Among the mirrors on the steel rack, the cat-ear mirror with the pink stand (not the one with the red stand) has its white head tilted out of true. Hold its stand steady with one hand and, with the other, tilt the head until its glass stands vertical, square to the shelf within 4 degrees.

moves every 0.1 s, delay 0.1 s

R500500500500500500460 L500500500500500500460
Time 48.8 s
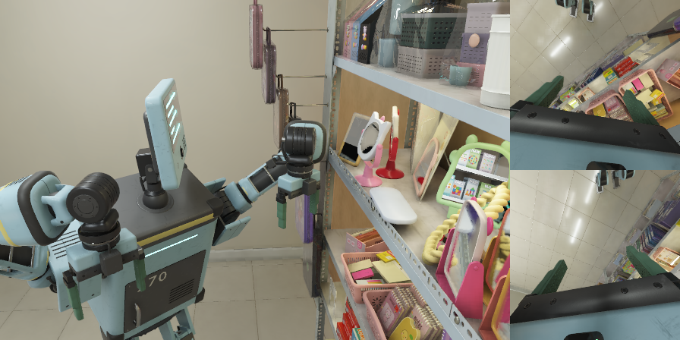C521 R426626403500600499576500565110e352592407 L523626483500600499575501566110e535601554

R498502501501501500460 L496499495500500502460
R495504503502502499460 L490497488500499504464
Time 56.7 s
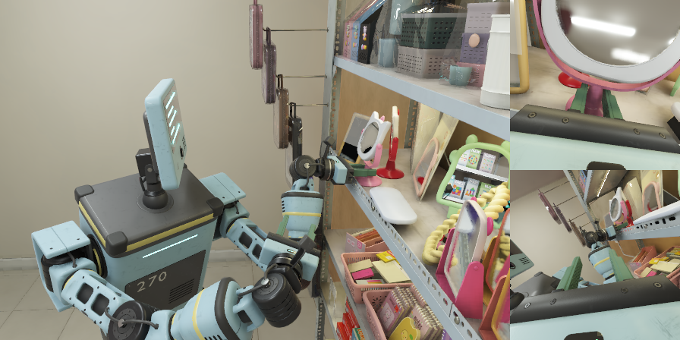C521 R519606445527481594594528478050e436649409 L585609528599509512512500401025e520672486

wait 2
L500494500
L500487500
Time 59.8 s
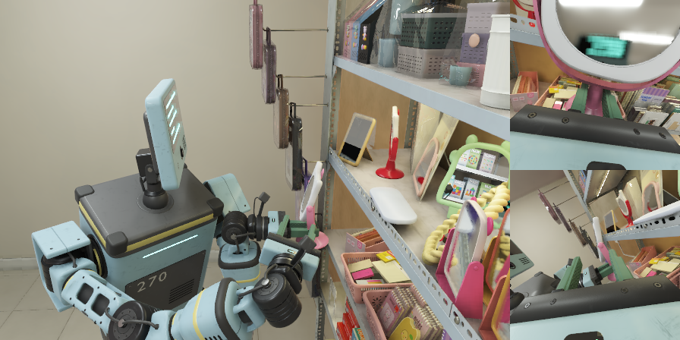C521 R519606445527481594594528478050e436649409 L535633477600501496496501400025e488708491

L486512487500505499500
L493505494
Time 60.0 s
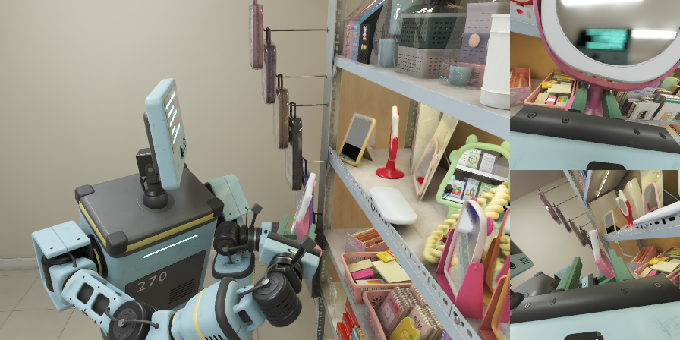C521 R519606445527481594594528478050e435649409 L531638472600500491491501400025e486712495

hold
hold
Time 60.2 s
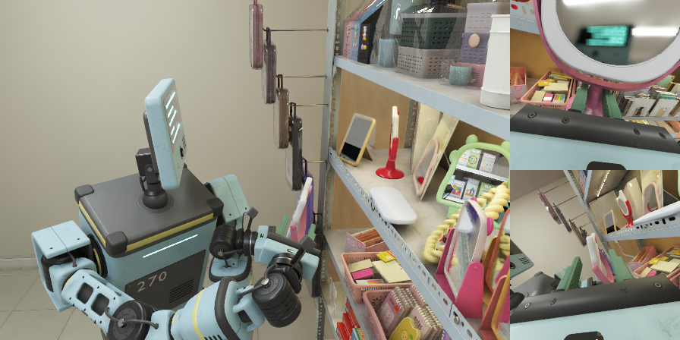C521 R519606445527481594594528478050e435649409 L529639471599500489489502401025e485713496

L500500500
L500500500
hold
R500500501
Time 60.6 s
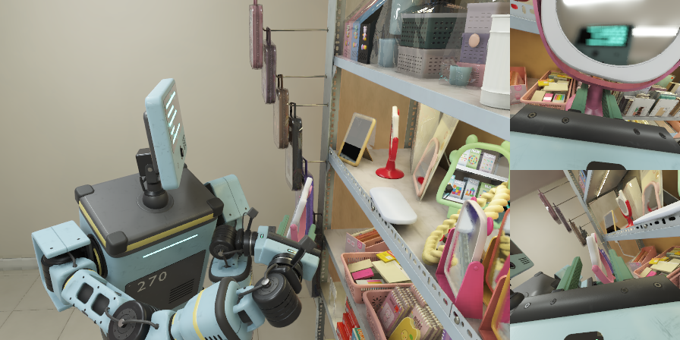C521 R519606445527481594594528478050e435649409 L529639471599500489489502401025e485713496

R501499506
R502497512
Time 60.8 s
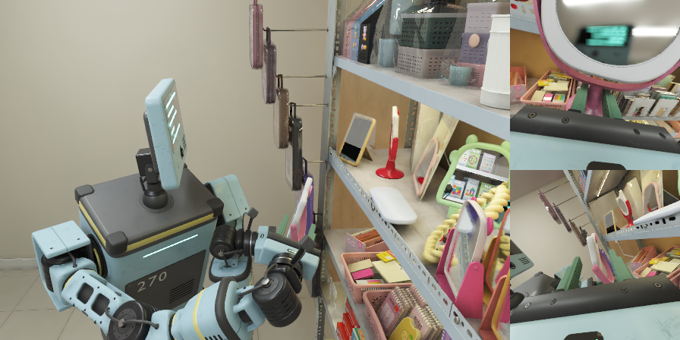C521 R519606445527481594594528478050e435649409 L529639471599500489489502401025e485713496

R504495520
R504493525
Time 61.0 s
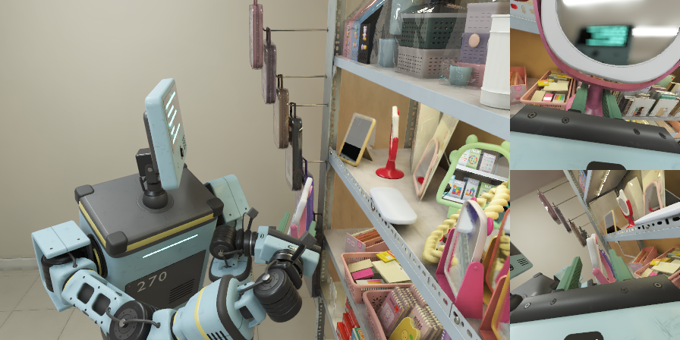C521 R520605448527481594594528478050e436649410 L529639471599500489489502401025e485713496

R504493526
R503494523
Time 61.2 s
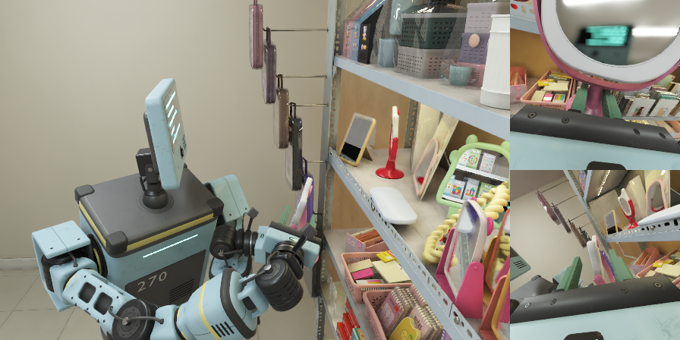C521 R521604454527481594594528478050e437649411 L529639471599500489489502401025e485713496

R503496517
R503498512
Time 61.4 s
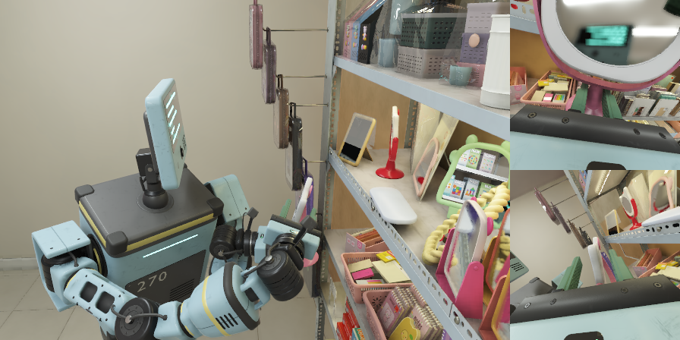C521 R521603459527481594594528478050e438649412 L529639471599500489489502401025e485713496

hold
R500499502
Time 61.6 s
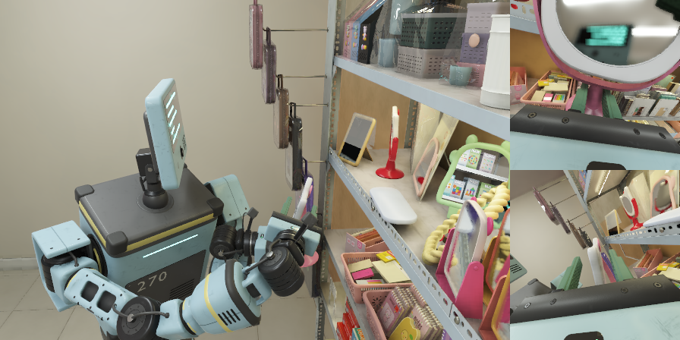C521 R522602461527481594594528478050e438649413 L529639471599500489489502401025e485713496

hold
R500500500500500500460
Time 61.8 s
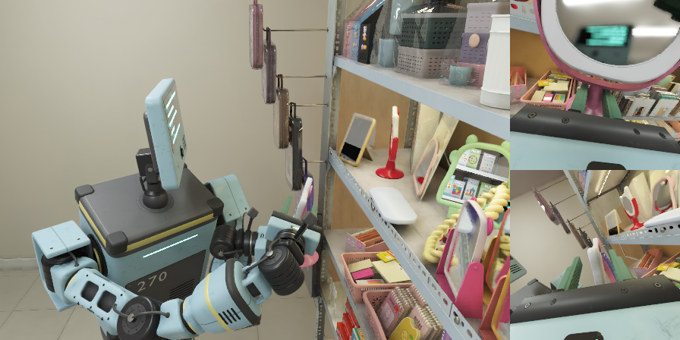C521 R522602461527481594594528478050e439649413 L529639471599500489489502401025e485713496

R500500500500500500460
R500500500500500500466
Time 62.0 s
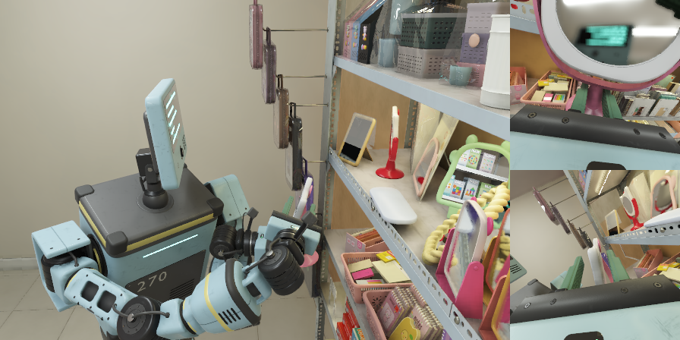C521 R522602461527481594594528478035e439649413 L529639471599500489489502401025e485713496

hold
hold
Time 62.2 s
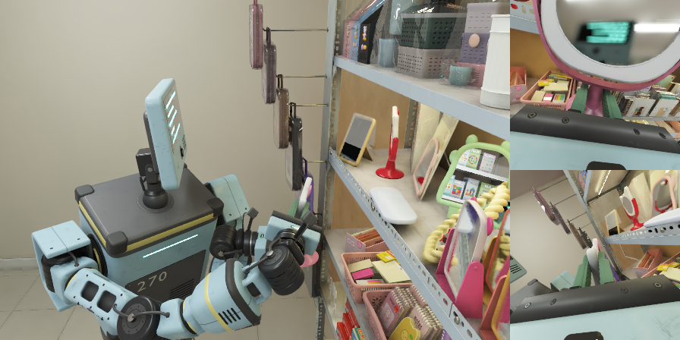C521 R522602461527481594594528478013e439649413 L529639471599500489489502401025e485713496

hold
R499500500500500499495
R499500500499500497500
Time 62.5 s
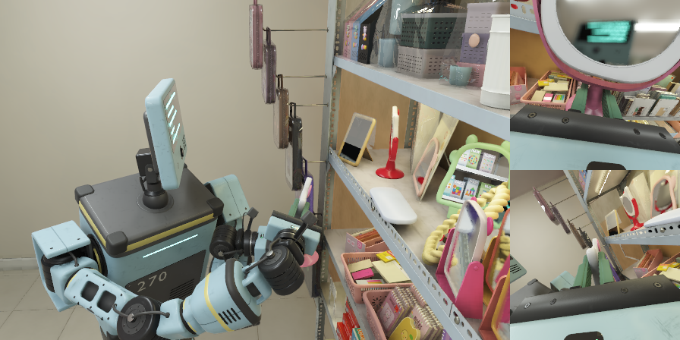C521 R522602461527481594594528478013e438649413 L529639471599500489489502401025e485713496

R498500501498500493500
R496499501497501489500
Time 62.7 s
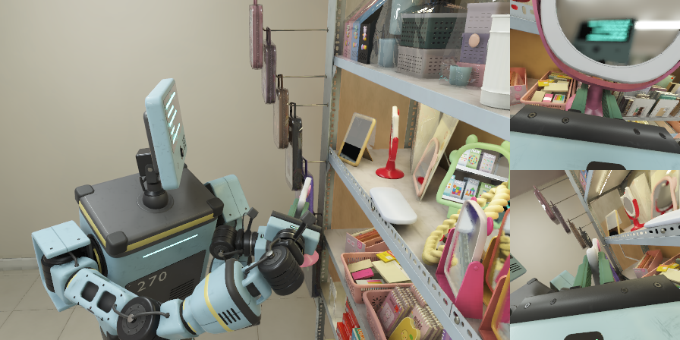C521 R521602461527481594594526478013e439649413 L529639471599499489489502401025e485713496

R495499501497501485500 L499500500500501501500
R495499500496501483500
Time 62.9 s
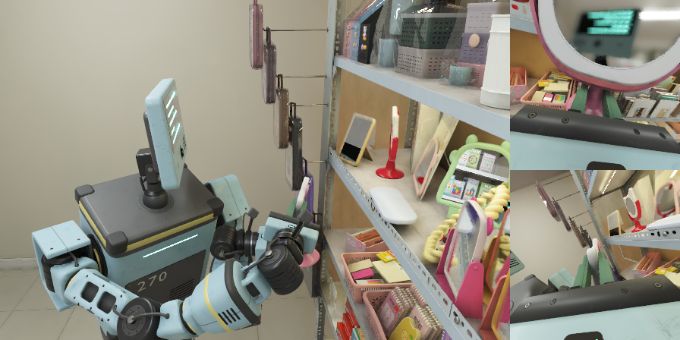C521 R520602461525481595596517478014e438650413 L530639471599499490490502401025e485713496

R495499501496501481500
R495499501496501481500
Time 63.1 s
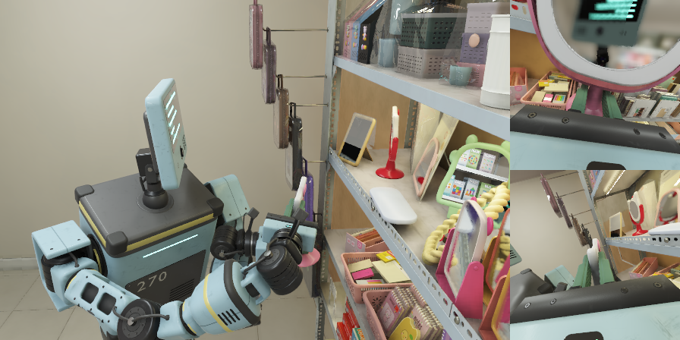C521 R519602462524481595597509478014e439650413 L530639471599499490490502401025e485713496

R497499500496501483500
R498499500497501487500
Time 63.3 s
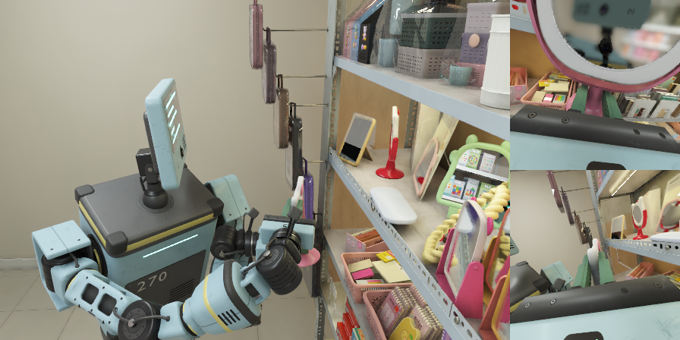C521 R518602462522481596597499477014e439651413 L530639471600499490490502401025e485713496

R499500499498501491500
R500500499499501493500
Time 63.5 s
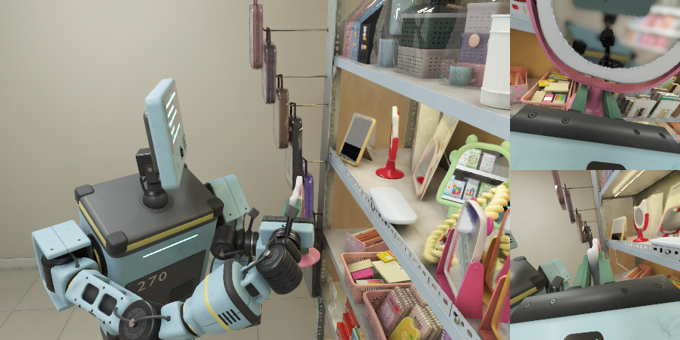C521 R517602462521481596597494477014e439651414 L530639471600499490490501400025e485713496

R501500499499501494500
hold
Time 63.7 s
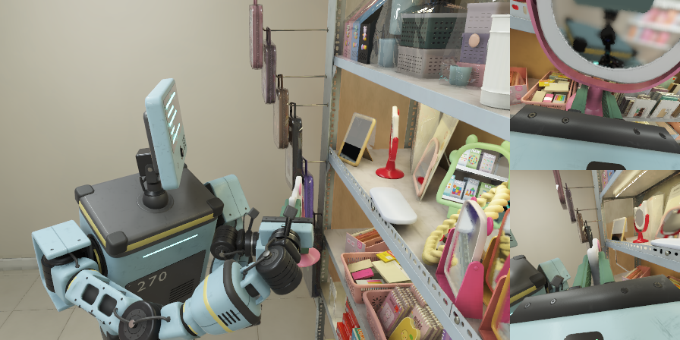C521 R517602462521481596597492477014e439652414 L530639471600499490490502400025e485713496

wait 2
R501499499499501494500
R500499499498501492500
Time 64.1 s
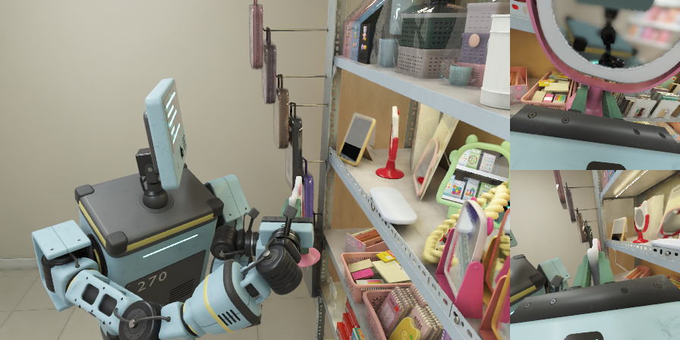C521 R517602462521481596597492477014e439651414 L530639471600500490490502400025e485713496

R499500500498501489500
R498500500498501488500
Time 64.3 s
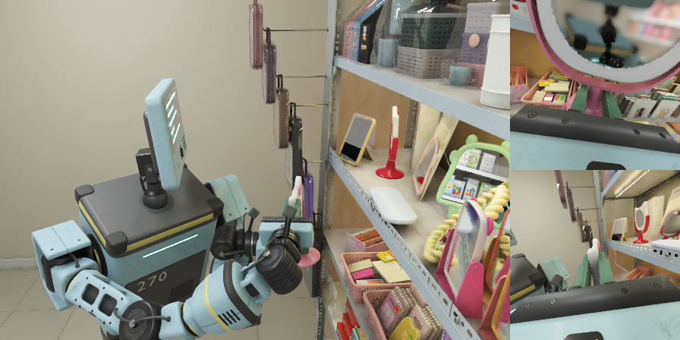C521 R517602462520481596597490477014e439651414 L530639471600500490490501400025e485713496

R499500500498501489500
R500500499498501491500
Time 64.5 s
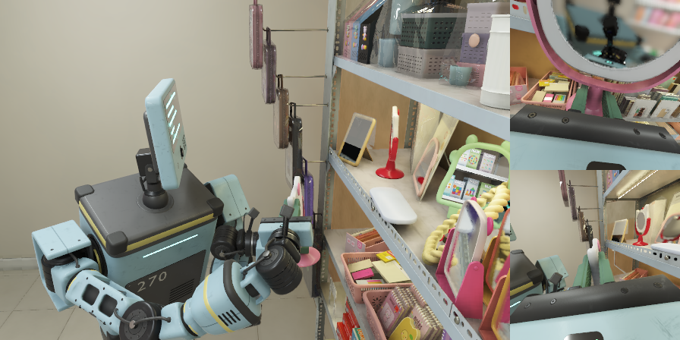C521 R516602462519481596596484477014e439652414 L530639471600500490490502400025e485713496

R500500499499501492500
hold
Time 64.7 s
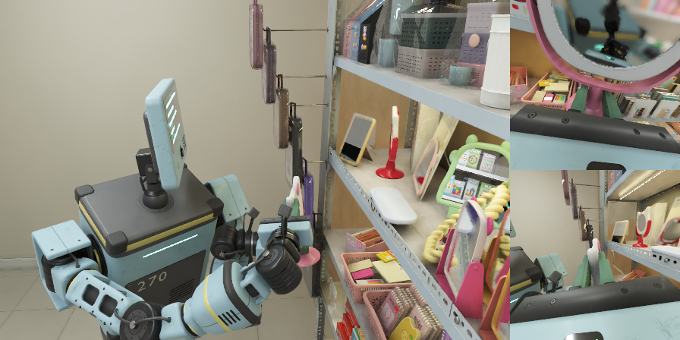C521 R516602462519481596596481478014e439652414 L530639471600500490490502400025e485713496

R501500499499501495500
hold
